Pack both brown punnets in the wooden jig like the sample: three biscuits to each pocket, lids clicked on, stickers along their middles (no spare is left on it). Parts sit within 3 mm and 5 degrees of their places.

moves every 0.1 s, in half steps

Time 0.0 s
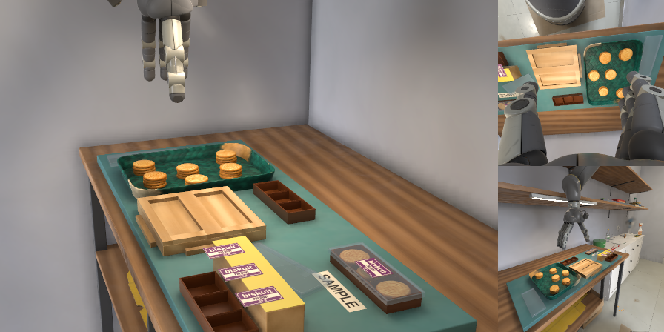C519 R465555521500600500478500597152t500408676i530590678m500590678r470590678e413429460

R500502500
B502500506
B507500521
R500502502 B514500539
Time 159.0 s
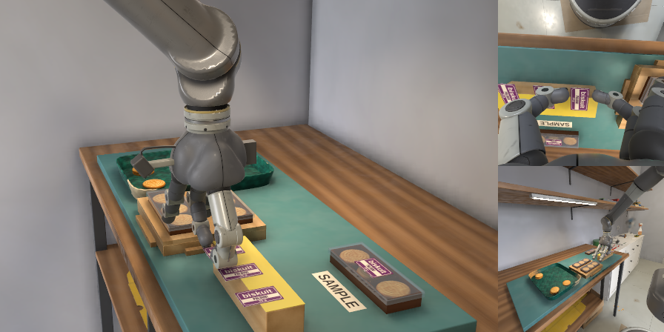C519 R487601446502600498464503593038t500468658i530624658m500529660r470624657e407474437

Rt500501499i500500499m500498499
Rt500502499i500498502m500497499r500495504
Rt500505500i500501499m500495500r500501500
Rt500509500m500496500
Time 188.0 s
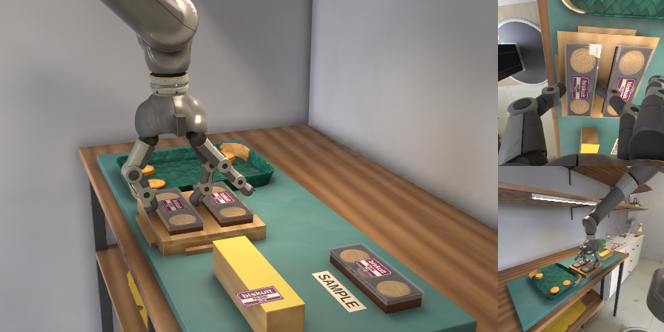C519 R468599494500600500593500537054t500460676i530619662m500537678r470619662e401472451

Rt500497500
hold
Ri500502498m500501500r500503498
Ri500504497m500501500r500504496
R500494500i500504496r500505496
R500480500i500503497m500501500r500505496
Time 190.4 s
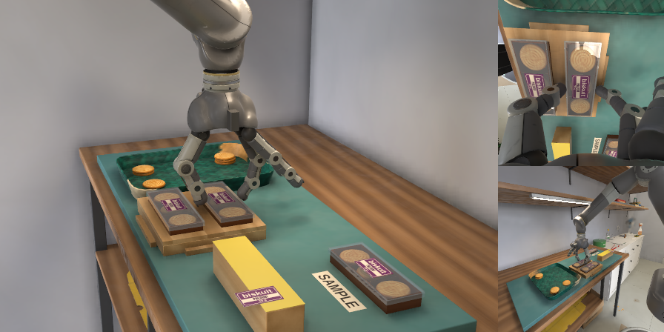C519 R488599501499600500593501536053t500461676i530624657m500537678r470624657e416480458

Rt500501500i500497503m500498500r500498502
Rt500502499i500496504m500496499r500496503
Ri500495504
Ri500494505r500497503
Rt500502500m500497500r500496504
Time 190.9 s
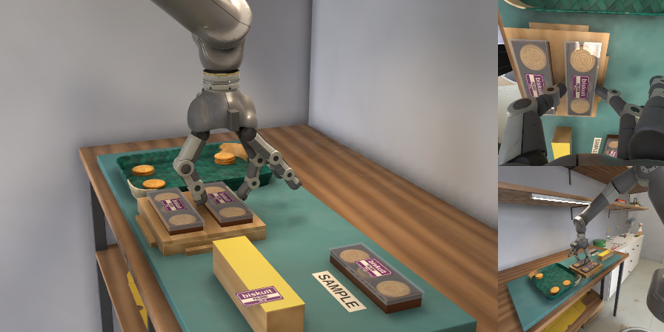C519 R488599501499600500593501536052t500461676i530619662m500537678r470620660e416480458

R501502498i500497503r500495504
Rr500499501
hold
Ri500502498r500505496
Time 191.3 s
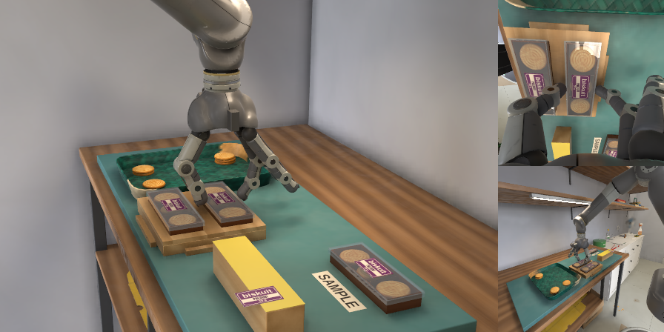C519 R488599501499600500593501536053t500461676i530617664m500537678r470617664e416480458

hold
hold
hold
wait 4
R499502497
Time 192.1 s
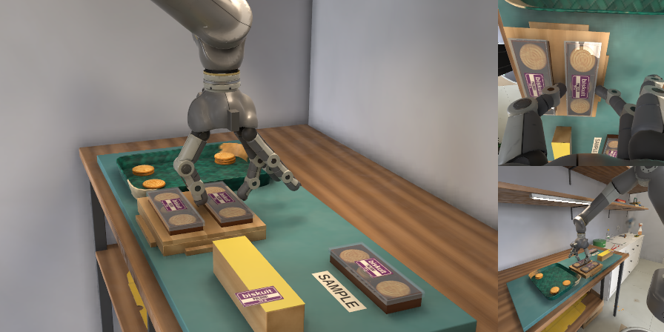C519 R488599501499600500593501536053t500461676i530615665m500537678r470619662e416480458

hold
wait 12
R499504502
hold
R499502502
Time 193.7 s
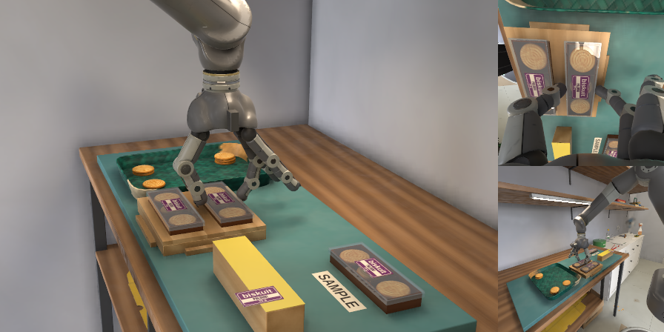C519 R488599501499600500593501536053t500461676i530615665m500537678r470619662e416480458

hold
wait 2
Rt500501500i500503498m500498500
Rt500501500i500501500m500499500r500501500
Rt500498500m500502500r500501500
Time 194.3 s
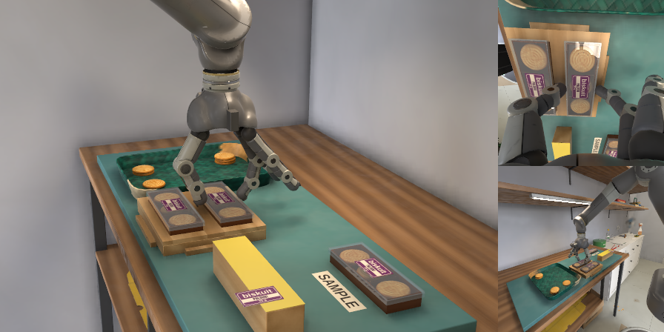C519 R488599501499600500593501536053t500461676i530616665m500537678r470619662e416480458

Rt500497500i500499501m500503500
Rt500496500m500504500
hold
Ri500505496r500503497
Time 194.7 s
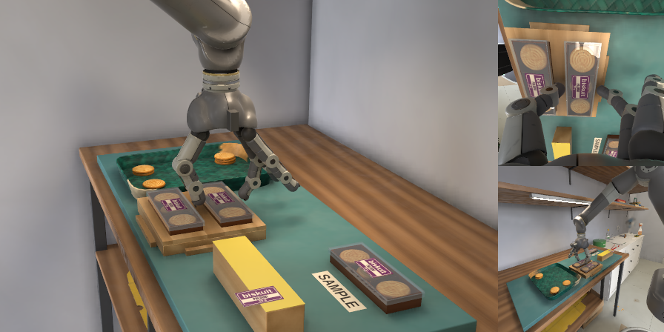C519 R488599501499600500593501536059t500458676i530615666m500540678r470618663e416480458

Ri500507494r500506495
R498488499t500499500i500507494r500505496
R498464499i500506495r500505496
R486438492r500504496
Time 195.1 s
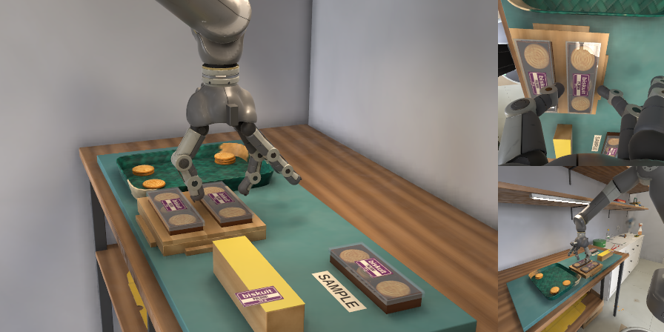C519 R488596501499600500593501536061t500457676i530622659m500541678r470621660e414479457

R467420481
R458426477i500501499r500503497
R464448482500500500500r500505496
R479474488
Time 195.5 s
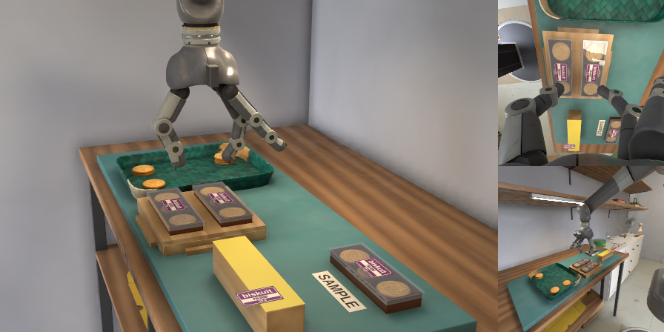C519 R480580497500600500593500536061t500457676i530624657m500541678r470622660e402473451

R492492494r500503497
R496500498
hold
hold
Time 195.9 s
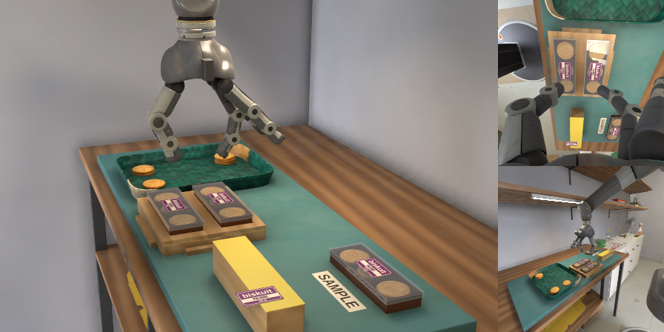C519 R479579496500600500593500536061t500457676i530624657m500541678r470624657e400472451

hold
hold
hold
hold
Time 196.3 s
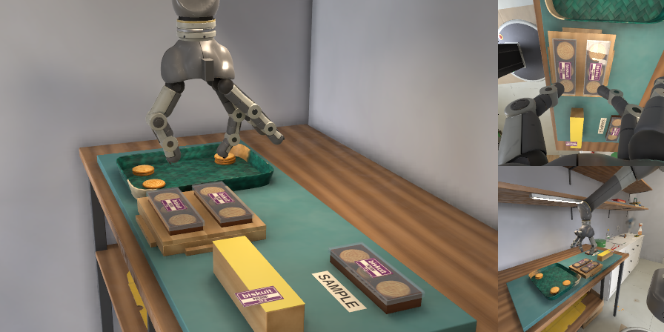C519 R479579496500600500593500536061t500457676i530624657m500541678r470625657e400472451

hold
hold
hold
hold
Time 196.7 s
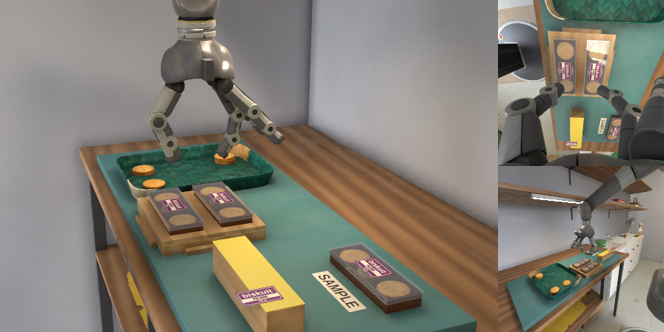C519 R479579496500600500593500536061t500457676i530624657m500541678r470625657e400472451

done
